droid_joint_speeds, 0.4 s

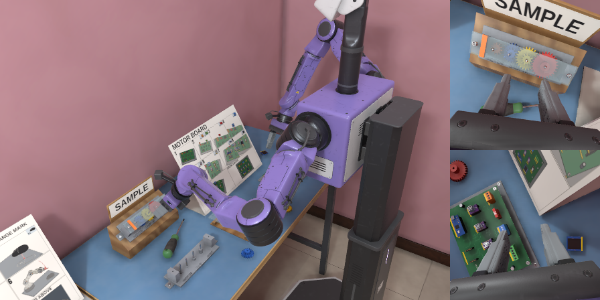R joints 130 22 9 119 31 -16 67, 422 -161 87, 6 46 -89, 98 -18 -2, 50. L joints 121 113 41 127 24 59 31, 448 464 136, 62 16 -77, 25 -97 0, 45. Torso joints 789. Base. Camera -429 1110 987, 57 -64 -51, -76 -65 -4

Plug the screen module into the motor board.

[-0.25, -0.28, -0.13, -0.54, 0.10, -0.18, 0.37, 0.47, 0.00, 0.00, 0.00, 0.00, 0.00, 0.00, 0.00, 0.52, 0.000, 0.000, 0.000, 0.000]
